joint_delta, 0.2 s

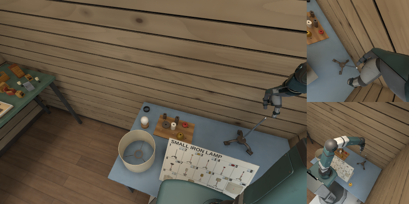R joints 19 16 103 43 -35, 527 -170 1177, -32 -25 -91, 92 16 -36, 34, tips 15 12 125, 16 80 126, 6 44 73. Torso joints 742. Base. Camera 12 197 1693, 60 20 -78, 32 -95 0

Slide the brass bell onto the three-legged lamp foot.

R443557483524377510t500494500i500508500m500500502 B500500500
